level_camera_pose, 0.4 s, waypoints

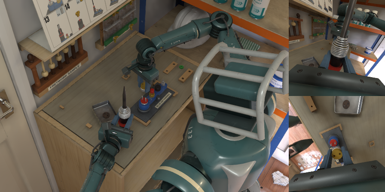R 39 1069 963, 0 100 0, -69 0 72, 29. L -31 1013 768, 31 9 95, 95 0 -31, 35. Base. Camera 2101, 3 76 65, 100 -4 0
R510767491500600500431500572029 L492753442531509595595500469035 B500500500

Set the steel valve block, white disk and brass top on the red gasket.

R515771489500600500432501573020 L492753442531509595595500469026
